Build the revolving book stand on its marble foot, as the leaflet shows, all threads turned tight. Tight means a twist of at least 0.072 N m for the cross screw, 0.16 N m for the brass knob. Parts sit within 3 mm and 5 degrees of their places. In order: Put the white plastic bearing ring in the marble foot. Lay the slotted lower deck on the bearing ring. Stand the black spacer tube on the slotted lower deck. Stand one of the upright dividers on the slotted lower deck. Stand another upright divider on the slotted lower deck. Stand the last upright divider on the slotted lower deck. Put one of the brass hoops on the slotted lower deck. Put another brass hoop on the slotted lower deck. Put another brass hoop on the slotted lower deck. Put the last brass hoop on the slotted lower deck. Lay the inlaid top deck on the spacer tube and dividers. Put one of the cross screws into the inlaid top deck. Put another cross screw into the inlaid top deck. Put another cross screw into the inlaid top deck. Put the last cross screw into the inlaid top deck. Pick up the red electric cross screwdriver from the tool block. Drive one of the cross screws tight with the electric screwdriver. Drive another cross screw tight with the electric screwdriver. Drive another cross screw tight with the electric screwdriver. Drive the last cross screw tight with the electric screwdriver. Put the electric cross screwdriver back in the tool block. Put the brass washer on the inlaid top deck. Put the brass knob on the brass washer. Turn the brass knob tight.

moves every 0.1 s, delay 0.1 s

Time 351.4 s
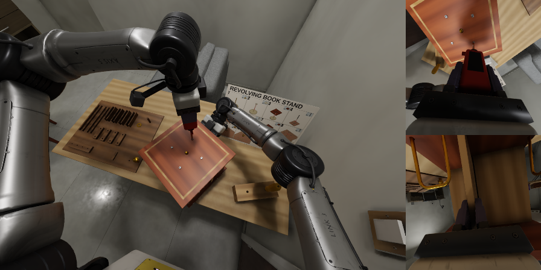C563 R499645316442557443570500429012e566598274 L490580308500600500478500597042e410548311 E517563

hold
hold
hold
hold
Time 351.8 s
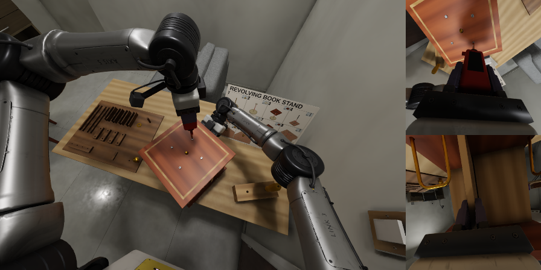C563 R499645316442557443570500429012e566598274 L490580308501600500478500597042e409548311 E517563

hold
hold
L500505500
hold
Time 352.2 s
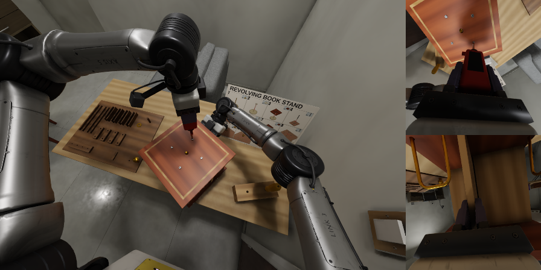C563 R499645316442557443570500429012e566598274 L490581308500600500478500597042e409548311 E517563

hold
hold
hold
hold
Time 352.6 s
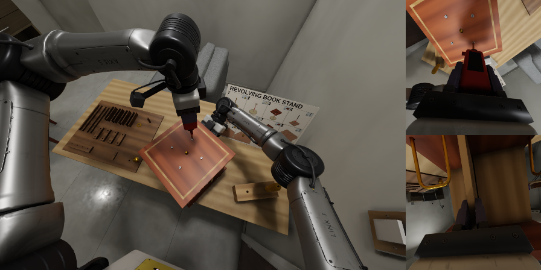C563 R499645316442557443570500429012e566598274 L490581308500600500478500597042e410548311 E517563

hold
hold
hold
L500505499
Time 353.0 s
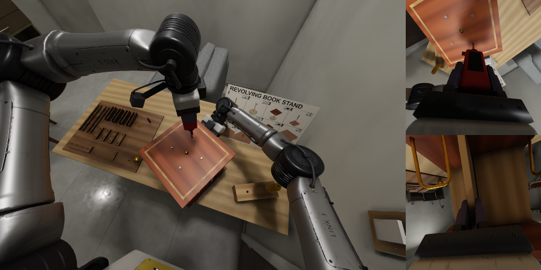C563 R499645316442557443570500429012e566598274 L490581308500600500477500597042e410548311 E517563

hold
hold
hold
hold
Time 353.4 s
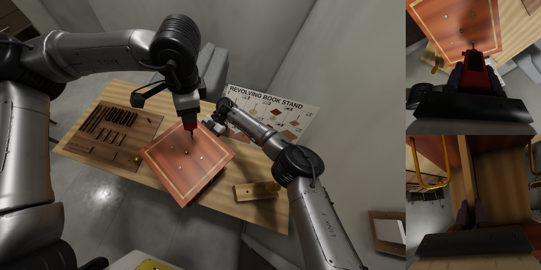C563 R499645316441557443570500428012e566598274 L490581308500600500477500597042e410548311 E517563

hold
hold
hold
hold
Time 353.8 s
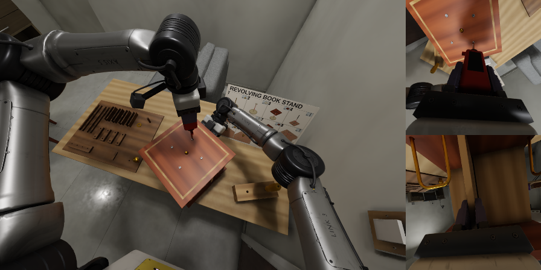C563 R499645316441557443570500428012e566598274 L490581308501600500476500597042e409548311 E517563

hold
hold
L499505500
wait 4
L499503500
L499501500500502501500
L499500499500499501500
L499500500500495501500
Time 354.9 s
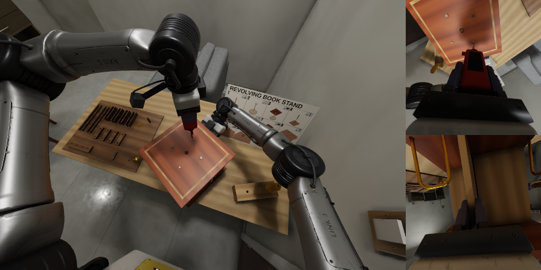C563 R499645316441557443570500428012e566598274 L490581308501600500474500597042e409548311 E517563

L500500500500490501500
L500499500500487501500
L500499500500487500500
L499499500500487500500
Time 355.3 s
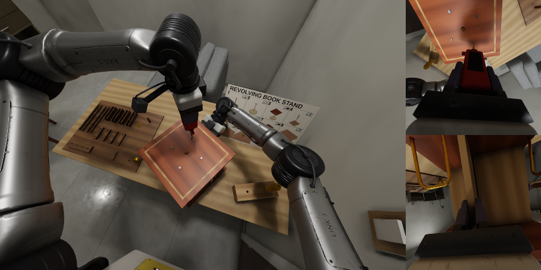C563 R499645316442558443570500428012e566598274 L490581308500600500458500591042e409547311 E517563

L500498500500488500500
L500497500500491501500
L500494501500495501500
L499490501500498500500
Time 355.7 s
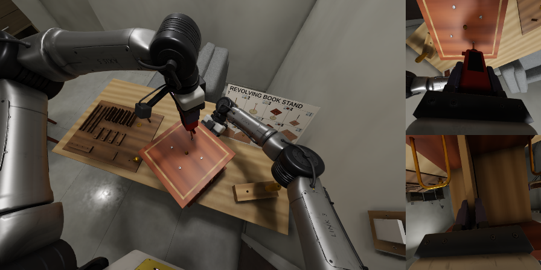C563 R499645316442558443570500429012e566598274 L490581308500600500448500585042e410547311 E517563

L497480500500503500500
L494469499500509500500
L485468494500517501500
L476474488500524501500e480489490
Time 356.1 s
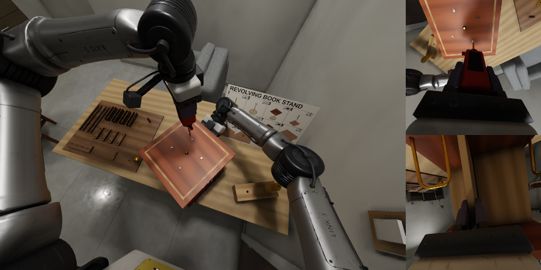C563 R499645316442557443570500429012e566598274 L487570306500600500460500592042e407543309 E517563

L469486484500527500500e470491486
L468501483500527500500e468499486
L474515487499523500500e472510490
L482524492499519500500e480515494
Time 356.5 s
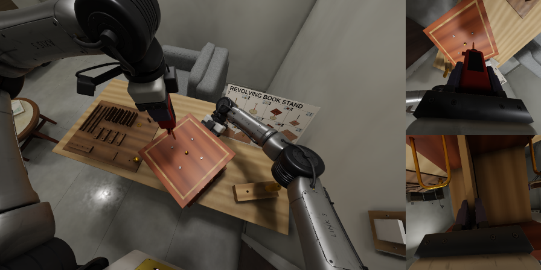C563 R499645316442557443570500429012e566598274 L474569300500600500497500600042e395542304 E517563

L490523496500514501500
L495518498500509501500
L499509500500504500500
hold
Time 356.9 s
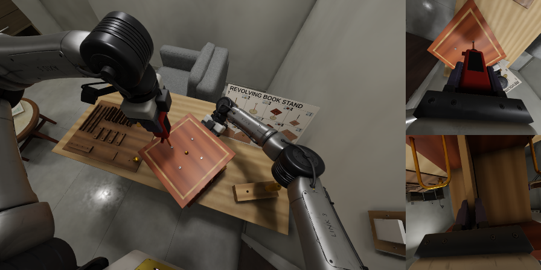C563 R499645316441557443570500429012e566598274 L471577299500600500512500599042e392547303 E517563

L500499500
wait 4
L500500501
L501502501
L501503501
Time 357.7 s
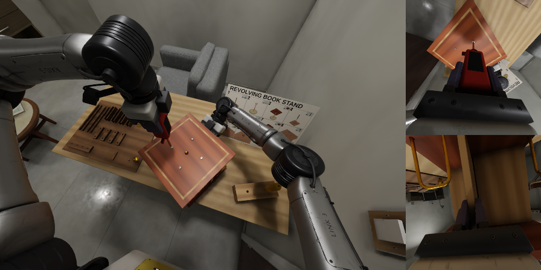C563 R499645316441557443570500429012e566598274 L472578299500600500512500599042e392547303 E517563

L500503500
L500503500
L500504500
L500504500
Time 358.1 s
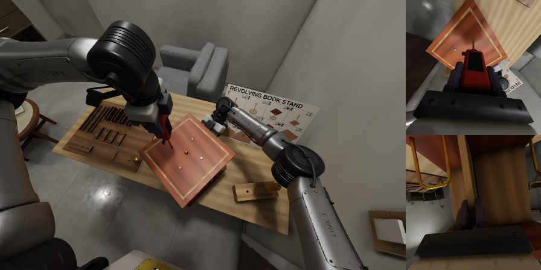C563 R499645316442557443570500429012e566598274 L472579299500600500512500599042e392548304 E517563

L500505500
hold
hold
hold
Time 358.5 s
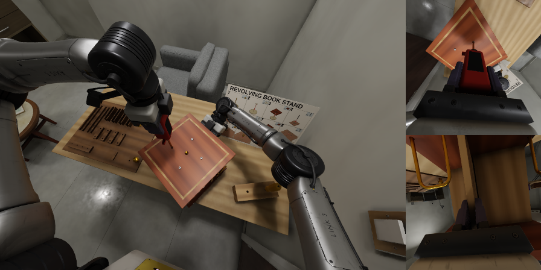C563 R499645316442557443570500429012e566598274 L472579299500600500512500599042e392548304 E517563

L500504500
hold
hold
hold
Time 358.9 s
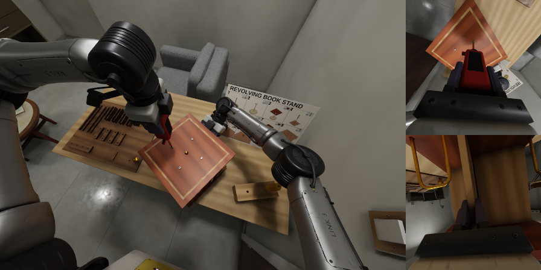C563 R499645316442557443570500429012e566598274 L472579299500600500512500599042e392548304 E517563

hold
L500504500
hold
hold
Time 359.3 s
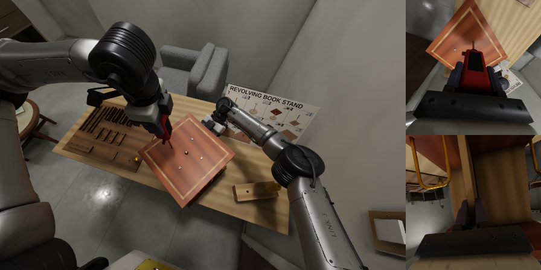C563 R499645316442557443570500429012e566598274 L472580299500600500512500599042e392548304 E517563

L500504500
hold
hold
L500505500
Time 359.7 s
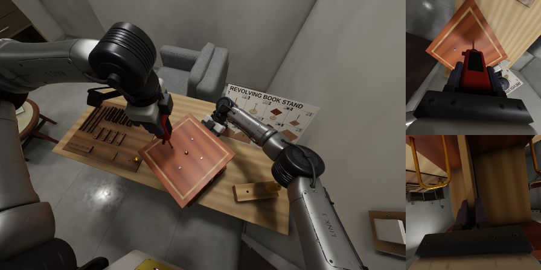C563 R499645316442557443570500429012e566598274 L472580299500600500512500599042e392548304 E517563

hold
L500504500
hold
hold
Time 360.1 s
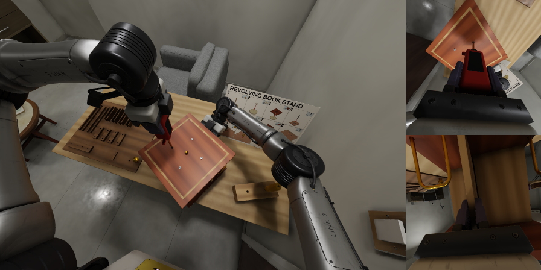C563 R499645316442557443570500429012e566598274 L472580299500600500512500599042e392548304 E517563

hold
L500504499
hold
L500504500
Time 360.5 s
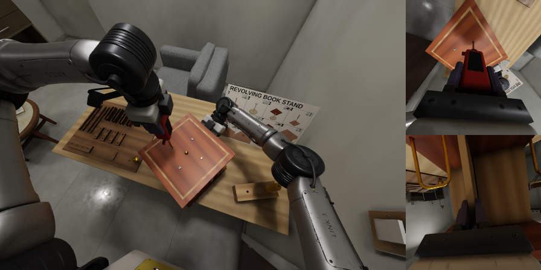C563 R499645316442557443570500429012e566598274 L472580299500600500512500599042e392548304 E517563

hold
L500505500
hold
L500504500
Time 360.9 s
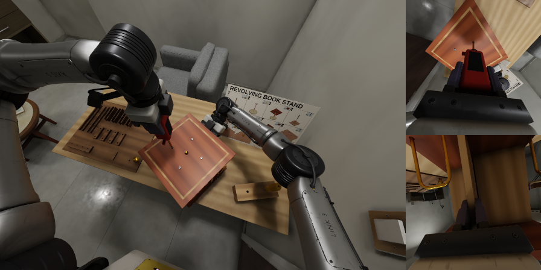C563 R499645316442557443570500429012e566598274 L472580299500600500512500599042e392548304 E517563

hold
hold
hold
hold
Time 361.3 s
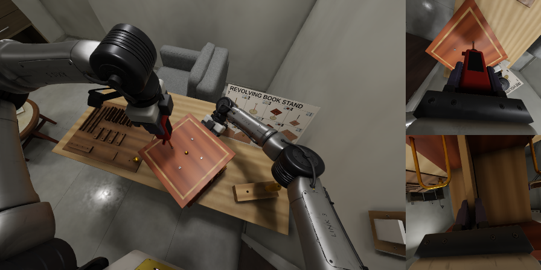C563 R499645316442557443570500429012e566598274 L472580299500600500512500599042e392549304 E517563

L500504500
hold
hold
hold
